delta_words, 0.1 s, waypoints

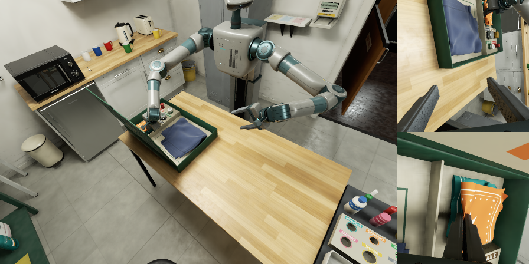R -464 934 917, -45 82 36, -60 -57 56, 3. L 140 730 732, -59 61 52, -46 -79 41, 90. Base. Camera 978, -8 74 67, 99 11 0

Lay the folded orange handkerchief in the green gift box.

R right 0 tipaway 0 close 2 L left 1 B501499500
